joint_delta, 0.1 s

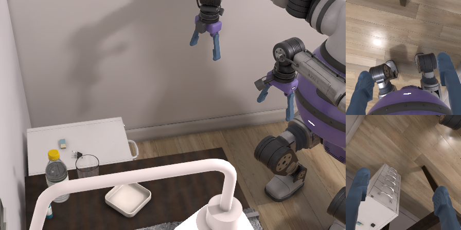R joints 98 87 -88 124 96 -98 37, 349 -413 355, 0 -1 -100, -1 100 -1, 100. L joints 87 1 -84 96 88 -96 96, 369 -75 323, 0 0 -100, 0 -100 0, 100. Torso joints 13. Camera 1417 551 1286, -53 -54 -65, -75 66 5

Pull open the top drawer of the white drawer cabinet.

R481475494471459530462500
